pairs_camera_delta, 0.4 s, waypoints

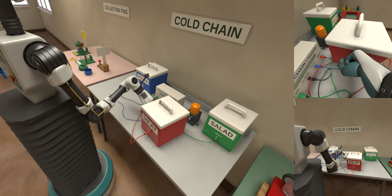R 44 35 1044, 38 43 82, 53 62 -57, 0, tips 35 65 102, 21 42 63, 5 40 64, -10 37 59, -22 38 55. Base. Camera 771, 4 -80 -60

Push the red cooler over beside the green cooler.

position x=-4 y=+65 z=+47 rotation rx=+0.1 ry=+0.0 rz=-0.1 thumb thumb_x=+0 thumb_y=+0 thumb_z=+0 index index_x=+0 index_y=+0 index_z=+0 middle middle_x=+0 middle_y=+0 middle_z=+0 ring ring_x=+0 ring_y=+0 ring_z=+0 little little_x=-1 little_y=+0 little_z=+0 | base forward=+0 left=+0 turn_left=+0.0
